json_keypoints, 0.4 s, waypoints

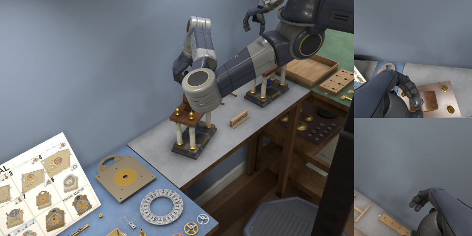R 448 -280 1134, 0 0 -100, 98 -18 0, 56, tips 15 11 125, 24 82 125, 6 82 125, -10 40 66, -22 39 59. L 464 191 1135, -23 -28 -93, -84 -43 33, 29, tips 15 -25 124, 23 -69 126, 6 -68 125, -10 -41 64, -22 -40 58. Base. Camera -210 1108 1889, 49 -60 -63, -80 -59 -7
{"right": {"points": [447.4, -279.6, 1253.7, 410.1, -272.6, 1133.7, 485.1, -286.7, 1133.8], "thumb": [14.5, 10.6, 124.6], "index": [23.7, 82.2, 125.3], "middle": [6.3, 81.8, 125.3], "ring": [-9.8, 39.9, 65.7], "little": [-21.6, 39.1, 59.3]}, "left": {"points": [491.5, 224.2, 1247.2, 443.7, 180.0, 1143.4, 484.9, 201.1, 1127.0], "thumb": [14.9, -24.6, 124.1], "index": [23.3, -68.9, 125.8], "middle": [6.2, -68.5, 125.4], "ring": [-10.1, -41.0, 63.7], "little": [-21.9, -39.6, 58.0]}, "base": [0.0, 0.0, 0.000]}

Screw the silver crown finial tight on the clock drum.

{"right": {"points": [447.2, -279.9, 1253.5, 409.7, -272.8, 1133.5, 485.2, -287.0, 1133.6], "thumb": [14.6, 10.7, 124.7], "ring": [-9.9, 39.9, 65.9], "little": [-21.4, 39.1, 59.3]}, "left": {"points": [472.4, 200.4, 1255.1, 440.6, 177.9, 1138.9, 484.3, 200.2, 1133.1], "thumb": [14.9, -24.7, 124.1], "index": [23.3, -68.9, 125.7], "middle": [6.2, -69.4, 125.4], "ring": [-10.1, -40.0, 65.8], "little": [-21.4, -39.5, 59.5]}, "base": [0.0, 0.1, 0.000]}
